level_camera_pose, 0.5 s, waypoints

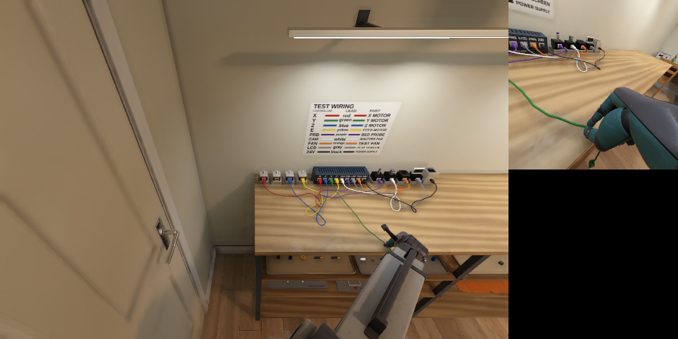R 550 828 524, -18 93 32, 87 0 49, 0, tips 16 39 122, 17 52 120, 7 33 77, -8 28 67, -17 30 58. Base. Camera 1704, 0 64 77, 100 0 0
R638707381482593532587500549000t500500500i500500500m500500500r500500500l500500500 B500500500

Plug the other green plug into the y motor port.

R634697383490595530595500531000t505534479i507468480m500499494r500500496l500501499
